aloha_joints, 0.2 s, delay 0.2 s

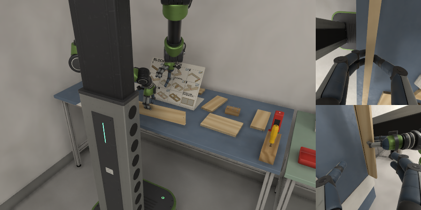R joints -26 26 60 5 -95 -147, 435 24 223, -77 8 -63, -62 10 78, 105, tips 0 -62 146, 12 60 147, -12 60 147. L joints -56 -20 99 -33 -60 -114, 270 26 110, -7 0 -100, 100 -2 -7, 8, tips 0 16 144, 12 -10 146, -12 -9 146. Torso joints 823. Base. Camera -880 -673 905, 76 42 -50, 48 -88 -1
[-0.971, -0.354, 1.730, -0.584, -1.050, -1.981, 0.06, 0.000, 0.016, 0.144, 0.012, -0.010, 0.146, -0.012, -0.009, 0.146, -0.453, 0.450, 1.042, 0.079, -1.665, -2.558, 0.83, 0.000, -0.062, 0.146, 0.012, 0.060, 0.147, -0.012, 0.060, 0.147, 0.823, 0.000, 0.000, 0.000]

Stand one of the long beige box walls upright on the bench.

[-0.981, -0.323, 1.668, -0.594, -1.058, -1.972, 0.00, 0.000, -0.021, 0.121, 0.012, 0.022, 0.127, -0.012, 0.022, 0.127, -0.452, 0.450, 1.042, 0.079, -1.665, -2.558, 0.83, 0.000, -0.062, 0.146, 0.012, 0.061, 0.147, -0.012, 0.061, 0.146, 0.824, 0.000, 0.000, 0.000]
